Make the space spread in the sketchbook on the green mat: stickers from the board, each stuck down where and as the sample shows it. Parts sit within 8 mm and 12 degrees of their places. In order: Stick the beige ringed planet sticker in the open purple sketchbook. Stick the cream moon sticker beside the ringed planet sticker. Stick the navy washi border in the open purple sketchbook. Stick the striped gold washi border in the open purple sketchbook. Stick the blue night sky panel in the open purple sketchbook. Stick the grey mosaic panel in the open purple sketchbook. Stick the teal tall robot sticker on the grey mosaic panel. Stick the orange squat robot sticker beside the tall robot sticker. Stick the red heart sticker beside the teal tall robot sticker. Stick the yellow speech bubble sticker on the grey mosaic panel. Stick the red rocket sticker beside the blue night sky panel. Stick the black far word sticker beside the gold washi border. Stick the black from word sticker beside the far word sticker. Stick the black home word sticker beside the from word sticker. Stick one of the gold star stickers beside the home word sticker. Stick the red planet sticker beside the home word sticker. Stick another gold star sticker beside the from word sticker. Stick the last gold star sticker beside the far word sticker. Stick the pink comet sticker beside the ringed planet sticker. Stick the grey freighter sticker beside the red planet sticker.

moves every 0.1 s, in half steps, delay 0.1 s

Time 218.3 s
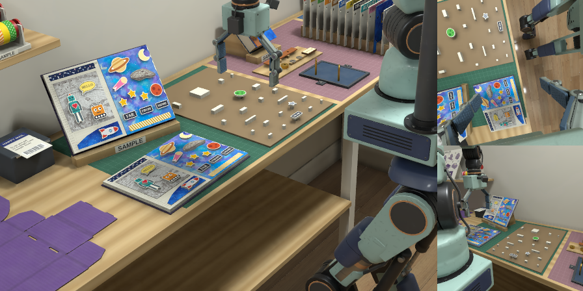C529 R511677649499600500580501440137e583558636

hold
hold
hold
hold
hold
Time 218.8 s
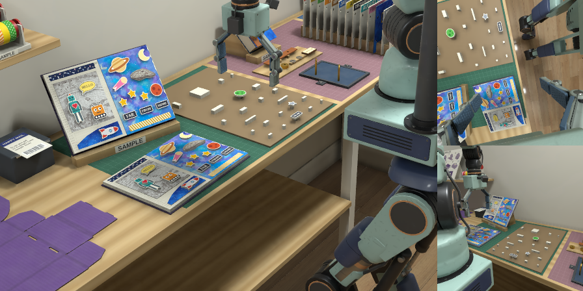C529 R511677649500600500580500440137e583558636

hold
hold
hold
hold
hold
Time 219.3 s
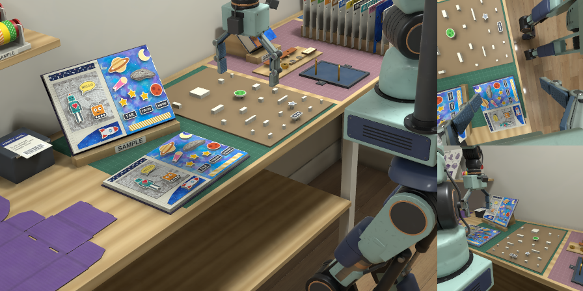C529 R511677649500600500580500440137e583558636

done
